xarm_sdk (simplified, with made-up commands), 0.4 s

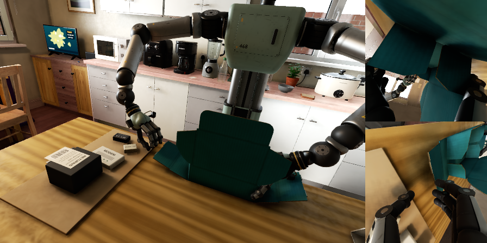R 494 -312 875, 20 68 -71, 18 69 71, 37, tips 0 -34 145, 23 27 147, 0 21 147, -23 23 147. L 494 83 879, 3 -80 -61, 94 22 -25, 126, tips 0 92 134, 23 -96 132, 0 -89 137, -23 -87 138. Base. Camera 1094 13 1313, -86 -29 -43, -36 93 9
right.set_servo_cartesian([494.4, -312.0, 875.1, 135.1, 0.7, 164.6])
right.set_gripper_position(248)
right.move_thumb(0.0, -34.0, 145.3)
right.move_index(23.0, 27.0, 146.9)
right.move_middle(0.0, 20.5, 146.6)
right.move_ring(-23.0, 23.4, 146.7)
left.set_servo_cartesian([494.1, 83.2, 879.4, -157.6, 49.1, 120.4])
left.set_gripper_position(850)
left.move_thumb(0.0, 92.5, 133.9)
left.move_index(23.0, -96.3, 132.2)
left.move_middle(0.0, -89.3, 136.7)
left.move_ring(-23.0, -87.2, 137.6)
base.move(0.0, 0.0, 0.0)

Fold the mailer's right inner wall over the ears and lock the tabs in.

right.set_servo_cartesian([496.9, -313.1, 866.5, 134.6, 0.1, 162.5])
right.set_gripper_position(138)
right.move_thumb(0.0, -24.7, 145.4)
right.move_index(23.0, 17.5, 146.9)
right.move_middle(0.0, 12.6, 146.6)
right.move_ring(-23.0, 15.4, 146.8)
left.set_servo_cartesian([493.6, 81.9, 873.6, -159.2, 49.8, 119.5])
left.move_thumb(0.0, 87.5, 137.1)
left.move_index(23.0, -90.7, 136.1)
left.move_middle(0.0, -86.4, 138.5)
left.move_ring(-23.0, -87.1, 137.7)
